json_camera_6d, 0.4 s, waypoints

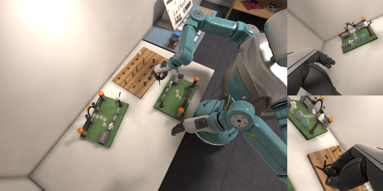R 98 -106 912, 3 45 89, -98 -16 11, 8, tips 15 35 125, 22 56 126, 4 59 125. L 183 141 616, 2 45 89, 100 -9 2, 96, tips 15 12 123, 21 -106 124, 4 -106 125. Base. Camera 941, -2 -45 -89
{"right": {"position": [0.098, -0.106, 0.912], "rotation": [-0.191, 0.879, -0.436, -0.981, -0.159, 0.110], "gripper": 0.008, "thumb": [0.015, 0.035, 0.125], "index": [0.022, 0.056, 0.126], "middle": [0.004, 0.059, 0.125]}, "left": {"position": [0.183, 0.141, 0.616], "rotation": [-0.093, -0.887, 0.452, 0.995, -0.094, 0.021], "gripper": 0.096, "thumb": [0.015, 0.012, 0.123], "index": [0.021, -0.106, 0.124], "middle": [0.004, -0.106, 0.125]}, "base": [0.000, 0.000, 0.000]}

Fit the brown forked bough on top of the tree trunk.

{"right": {"position": [0.109, -0.019, 0.870], "rotation": [-0.438, 0.808, -0.394, -0.899, -0.380, 0.218], "gripper": 0.000, "thumb": [0.016, 0.042, 0.123], "index": [0.020, 0.051, 0.125], "middle": [0.004, 0.057, 0.124]}, "left": {"position": [0.183, 0.142, 0.616], "rotation": [-0.093, -0.888, 0.451, 0.995, -0.094, 0.021], "gripper": 0.096, "thumb": [0.015, 0.012, 0.123], "index": [0.021, -0.106, 0.124], "middle": [0.004, -0.106, 0.125]}, "base": [0.000, 0.001, 0.000]}
